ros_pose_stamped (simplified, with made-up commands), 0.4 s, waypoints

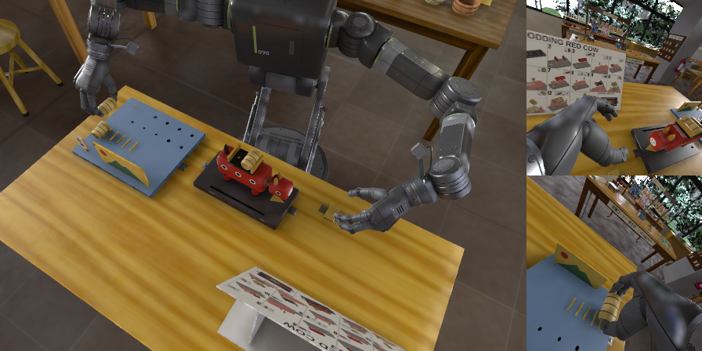R 445 -403 143, 1 0 -100, 97 -23 1, 45, tips 15 14 125, 24 75 125, 7 75 125, -10 41 56, -22 41 51. L 566 302 155, -18 -77 -61, -98 22 1, 58, tips 15 -10 124, 24 -83 125, 6 -83 125, -10 -40 66, -22 -39 60. Base. Camera 1017 228 900, -53 -15 -83, -29 96 1
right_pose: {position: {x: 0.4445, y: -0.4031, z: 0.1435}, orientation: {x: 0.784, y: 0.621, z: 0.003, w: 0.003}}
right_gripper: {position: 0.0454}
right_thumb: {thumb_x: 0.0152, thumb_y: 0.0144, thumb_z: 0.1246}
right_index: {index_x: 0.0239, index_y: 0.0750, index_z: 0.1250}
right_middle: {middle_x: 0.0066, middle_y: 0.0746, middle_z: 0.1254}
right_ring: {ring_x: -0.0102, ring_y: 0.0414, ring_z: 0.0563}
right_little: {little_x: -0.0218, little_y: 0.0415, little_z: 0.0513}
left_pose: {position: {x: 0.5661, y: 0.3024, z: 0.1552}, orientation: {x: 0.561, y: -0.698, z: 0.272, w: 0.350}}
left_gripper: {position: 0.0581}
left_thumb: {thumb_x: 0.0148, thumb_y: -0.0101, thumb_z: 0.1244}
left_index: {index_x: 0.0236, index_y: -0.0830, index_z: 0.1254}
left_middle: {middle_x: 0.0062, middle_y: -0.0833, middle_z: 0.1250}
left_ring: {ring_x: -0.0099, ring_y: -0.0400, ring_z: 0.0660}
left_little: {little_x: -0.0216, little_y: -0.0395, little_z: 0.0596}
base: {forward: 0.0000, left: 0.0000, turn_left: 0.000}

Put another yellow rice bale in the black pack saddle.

right_pose: {position: {x: 0.4545, y: -0.3145, z: 0.1877}, orientation: {x: 0.787, y: 0.617, z: 0.000, w: -0.001}}
right_gripper: {position: 0.0308}
right_thumb: {thumb_x: 0.0161, thumb_y: 0.0271, thumb_z: 0.1234}
right_index: {index_x: 0.0234, index_y: 0.0697, index_z: 0.1242}
right_middle: {middle_x: 0.0063, middle_y: 0.0679, middle_z: 0.1232}
right_ring: {ring_x: -0.0101, ring_y: 0.0432, ring_z: 0.0555}
right_little: {little_x: -0.0211, little_y: 0.0407, little_z: 0.0520}
left_pose: {position: {x: 0.5666, y: 0.3030, z: 0.1547}, orientation: {x: 0.561, y: -0.698, z: 0.273, w: 0.351}}
left_thumb: {thumb_x: 0.0146, thumb_y: -0.0107, thumb_z: 0.1244}
left_index: {index_x: 0.0236, index_y: -0.0832, index_z: 0.1254}
left_middle: {middle_x: 0.0062, middle_y: -0.0834, middle_z: 0.1249}
left_ring: {ring_x: -0.0100, ring_y: -0.0402, ring_z: 0.0653}
left_little: {little_x: -0.0216, little_y: -0.0388, little_z: 0.0598}
